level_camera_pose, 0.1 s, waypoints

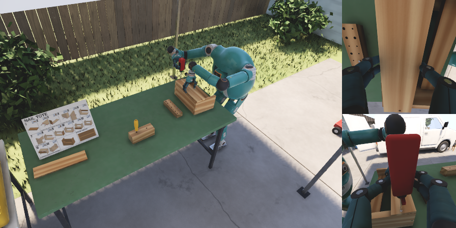R 150 1070 1759, 42 21 -88, -90 0 -43, 35, tips 0 -22 143, 12 30 148, -12 30 148. L 225 1206 1616, 0 100 0, 85 0 52, 79, tips 0 51 145, 12 -45 146, -12 -45 146. Base. Camera 1359, 3 68 73, 100 -5 0
R538768690542521412410500457035t500500500i500500500m500500500 L556801654500600500585500552079t500500500i500500500m500500500 B500500500

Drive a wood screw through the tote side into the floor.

R537771689540522411409501459021t500536480i500464485m500462484 L556801654500600500585500553064t500473497i500522497m500523497 B501500500
